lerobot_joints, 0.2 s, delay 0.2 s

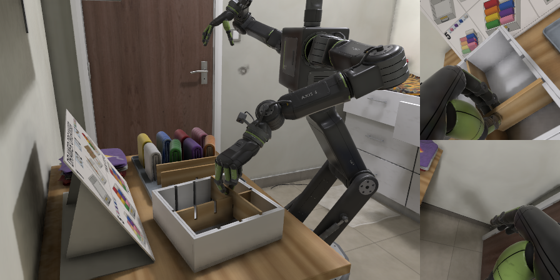R joints 118 56 -72 129 -88 101 -107, 364 -187 425, 0 0 -100, 100 0 0, 96, tips 15 -12 123, 21 106 124, 4 106 125, -13 107 122, -28 104 102. L joints 102 95 -129 107 37 -40 67, 404 535 87, 6 6 -100, -90 -42 -8, 1, tips 15 -38 124, 24 -54 126, 6 -54 125, -10 -43 56, -22 -42 50. Torso joints 458. Base. Camera 506 1311 488, -7 -94 -32, -100 7 0
{"right_j1.pos": 117.5, "right_j2.pos": 55.9, "right_j3.pos": -72.0, "right_j4.pos": 129.1, "right_j5.pos": -87.6, "right_j6.pos": 101.3, "right_j7.pos": -107.4, "right_grip.pos": 100, "right_thumb_x.pos": 15.0, "right_thumb_y.pos": -12.0, "right_thumb_z.pos": 123.1, "right_index_x.pos": 21.1, "right_index_y.pos": 105.7, "right_index_z.pos": 124.2, "right_middle_x.pos": 4.0, "right_middle_y.pos": 106.3, "right_middle_z.pos": 125.3, "right_ring_x.pos": -12.5, "right_ring_y.pos": 106.7, "right_ring_z.pos": 121.6, "right_little_x.pos": -28.1, "right_little_y.pos": 104.4, "right_little_z.pos": 102.2, "left_j1.pos": 102.2, "left_j2.pos": 95.3, "left_j3.pos": -128.7, "left_j4.pos": 106.9, "left_j5.pos": 37.2, "left_j6.pos": -39.6, "left_j7.pos": 66.6, "left_grip.pos": 1, "left_thumb_x.pos": 14.9, "left_thumb_y.pos": -38.3, "left_thumb_z.pos": 123.8, "left_index_x.pos": 23.8, "left_index_y.pos": -54.4, "left_index_z.pos": 125.7, "left_middle_x.pos": 5.8, "left_middle_y.pos": -54.3, "left_middle_z.pos": 125.2, "left_ring_x.pos": -10.2, "left_ring_y.pos": -42.6, "left_ring_z.pos": 55.6, "left_little_x.pos": -22.0, "left_little_y.pos": -42.2, "left_little_z.pos": 50.5, "t1.pos": 458.0, "forward.pos": 0.0, "left.pos": 0.0, "turn_left.pos": 0.0}

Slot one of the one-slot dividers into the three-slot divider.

{"right_j1.pos": 117.6, "right_j2.pos": 55.9, "right_j3.pos": -72.0, "right_j4.pos": 129.1, "right_j5.pos": -87.6, "right_j6.pos": 101.3, "right_j7.pos": -107.4, "right_grip.pos": 100, "right_thumb_x.pos": 14.9, "right_thumb_y.pos": -12.0, "right_thumb_z.pos": 123.1, "right_index_x.pos": 21.1, "right_index_y.pos": 105.6, "right_index_z.pos": 124.3, "right_middle_x.pos": 3.9, "right_middle_y.pos": 106.3, "right_middle_z.pos": 125.3, "right_ring_x.pos": -12.6, "right_ring_y.pos": 106.7, "right_ring_z.pos": 121.6, "right_little_x.pos": -28.2, "right_little_y.pos": 104.3, "right_little_z.pos": 102.2, "left_j1.pos": 101.2, "left_j2.pos": 94.2, "left_j3.pos": -130.1, "left_j4.pos": 106.1, "left_j5.pos": 34.8, "left_j6.pos": -38.1, "left_j7.pos": 69.8, "left_grip.pos": 0, "left_thumb_x.pos": 15.9, "left_thumb_y.pos": -51.3, "left_thumb_z.pos": 118.8, "left_index_x.pos": 22.0, "left_index_y.pos": -47.3, "left_index_z.pos": 122.4, "left_middle_x.pos": 5.4, "left_middle_y.pos": -46.4, "left_middle_z.pos": 121.2, "left_ring_x.pos": -10.5, "left_ring_y.pos": -42.0, "left_ring_z.pos": 56.0, "left_little_x.pos": -21.6, "left_little_y.pos": -42.2, "left_little_z.pos": 50.4, "t1.pos": 458.0, "forward.pos": 0.0, "left.pos": 0.0, "turn_left.pos": 0.0}
